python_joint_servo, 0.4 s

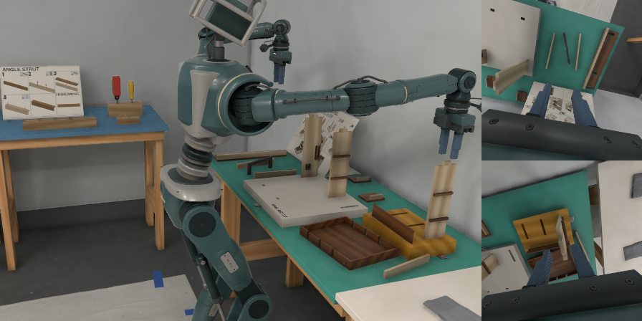R joints 104 43 -99 42 -83 98 -1, 580 -455 316, 0 0 -100, -1 -100 0, 36. L joints 141 63 -121 105 -65 100 -142, 399 330 394, 0 0 -100, 0 100 0, 36. Torso joints 412. Base. Camera -489 -1543 744, 35 88 -32, 93 -35 3
right.servo_j([1.813, 0.751, -1.731, 0.725, -1.456, 1.705, -0.022])
right.gripper.move(0.036)
left.servo_j([2.465, 1.093, -2.114, 1.831, -1.139, 1.743, -2.477])
left.gripper.move(0.036)
torso.move(0.412)
base.move(0.000, 0.000, 0.000)

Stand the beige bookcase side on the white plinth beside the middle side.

right.servo_j([1.755, 0.780, -1.730, 0.775, -1.457, 1.642, -0.001])
